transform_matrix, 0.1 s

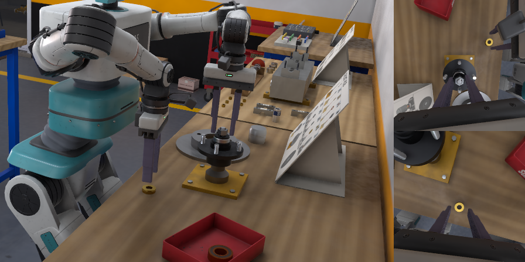R 292 -176 55, 0 0 -100, 18 -98 0, 52. L 433 -36 158, 0 0 -100, -99 -17 0, 37. Base. Camera 733 -1310 625, -26 90 -35, 94 31 10
right matrix: 0.984 0.177 0.003 0.292 0.177 -0.984 -0.002 -0.176 0.002 0.003 -1.000 0.055; gripper: 0.052
left matrix: 0.170 -0.986 0.001 0.433 -0.985 -0.170 0.004 -0.036 -0.003 -0.002 -1.000 0.158; gripper: 0.037
base: 0.000 0.000 0.000

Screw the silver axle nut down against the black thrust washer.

right matrix: 0.984 0.176 0.003 0.292 0.176 -0.984 -0.002 -0.176 0.003 0.003 -1.000 0.054
left matrix: 0.619 -0.785 -0.001 0.433 -0.785 -0.619 0.004 -0.036 -0.003 -0.002 -1.000 0.158
